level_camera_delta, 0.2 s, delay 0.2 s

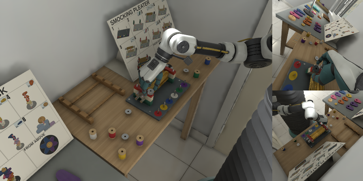R 82 694 686, 0 100 0, -79 0 -61, 22, tips 15 22 124, 15 72 125, 7 44 74, -10 40 66, -21 39 59. Base. Camera 789, 2 71 70, 100 -3 0

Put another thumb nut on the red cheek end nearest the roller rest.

R499483498500500500501t500500500i500501500m500500499r500500500l500500500 B500500500
